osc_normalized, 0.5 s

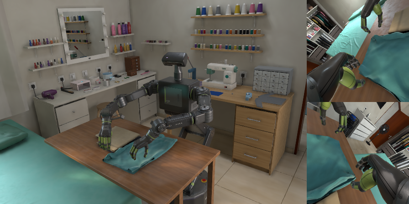R 681 -100 871, 13 8 -99, 75 65 15, 46, tips 15 16 125, 21 77 126, 4 78 126, -12 78 122, -27 80 109. L 652 136 872, 8 -7 -99, -76 64 -10, 46, tips 14 -16 125, 21 -77 126, 4 -78 125, -13 -78 122, -27 -80 110. Base. Camera 1533 998 1644, -72 -60 -34, -62 78 -5

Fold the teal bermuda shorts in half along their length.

[0.023, 0.014, 0.047, 0.043, 0.123, -0.508, 0.02, 0.000, 0.000, 0.000, 0.000, 0.000, 0.000, 0.000, 0.000, 0.000, 0.000, 0.000, 0.000, 0.000, 0.000, 0.000, 0.121, 0.000, 0.051, -0.041, 0.078, 0.506, 0.03, 0.000, 0.000, 0.000, 0.000, 0.000, 0.000, 0.000, 0.000, 0.000, 0.000, 0.000, 0.000, 0.000, 0.000, 0.000, 0.000, 0.000, 0.000]
